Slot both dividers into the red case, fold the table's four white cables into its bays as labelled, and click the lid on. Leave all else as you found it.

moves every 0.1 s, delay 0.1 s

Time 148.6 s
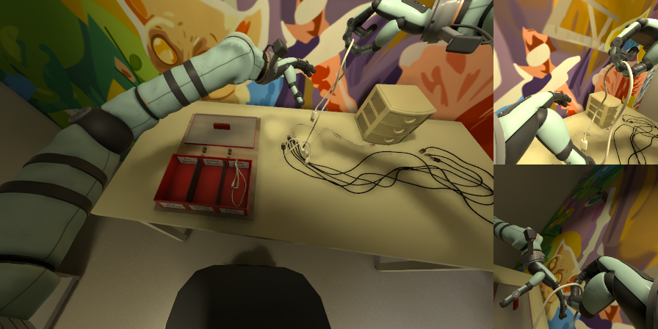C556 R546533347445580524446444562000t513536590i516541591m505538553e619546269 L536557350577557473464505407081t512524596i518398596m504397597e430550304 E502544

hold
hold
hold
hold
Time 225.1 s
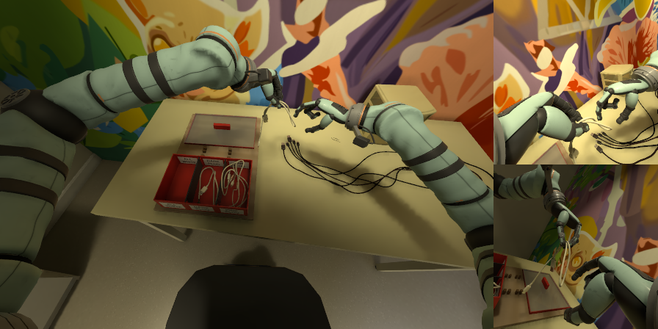C556 R536579343438577516450446568028t501511603i518567604m506538553e613577262 L516563344548587491461512409000t518466604i518455604m503457602e416540302 E502544

R507499499t511493497i495504488 L490499496501503501500
R516500499499502499500t510499489i496498487 L481498492501507501500
R522503501497505497500t506504488i499494491 L473497490502509501500
R525507504496508496500t503507491i501491497 L467497488503511502500
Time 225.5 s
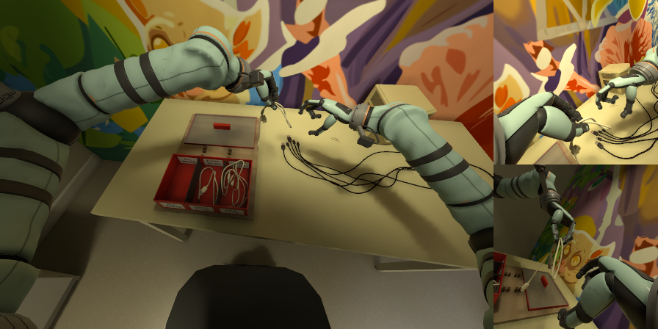C556 R540579343439577516451447569034t510506600i513569595m505537562e615576260 L512564342547588490456513411000t518466604i518455604m503457602e412541301 E502544

R529511508494512494500t502509496i501491499 L461498487502513502500
R531514512492516492500t501509498i500495499 L457497485502515502500
R531518516490520491500t500505499i500495500 L455497484503515503500
R531520518489522489500 L454498484503515503500
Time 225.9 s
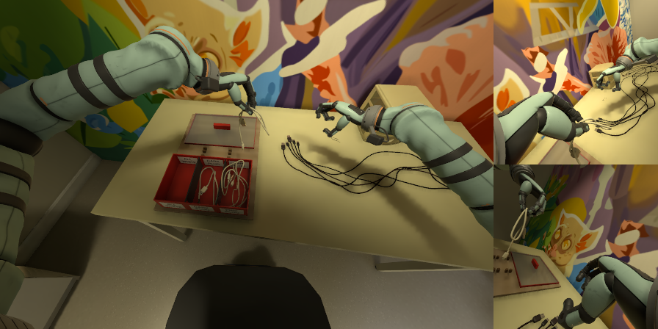C556 R553585347449584518460458581020t514516591i514560591m505537563e619571257 L496563337542590485440515422000t518466604i518455604m503457602e397541294 E502544

R531521519489523488500 L454498484503516503500
R530521520489524488500t500501500 L455498485503516503500
R530521521489524488500 L455498485502516503500
R530522521489524488500t501503500 L455497484502516503500
